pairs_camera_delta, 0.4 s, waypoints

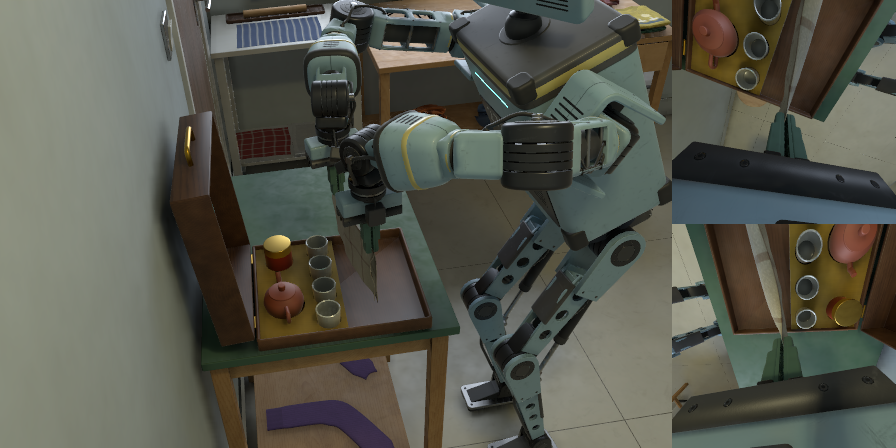R 2 -77 1431, 6 79 61, -95 23 -21, 3. L 65 39 1273, 7 79 61, 95 -23 20, 3. Base. Camera 998, -6 -80 -60

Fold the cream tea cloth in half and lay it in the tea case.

R: position x=+15 y=+51 z=+44 rotation rx=+0.2 ry=+6.8 rz=+7.2 grip=+2 | L: position x=-19 y=+54 z=+37 rotation rx=+0.1 ry=+6.8 rz=+6.9 grip=+2 | base forward=+0 left=+0 turn_left=+0.0
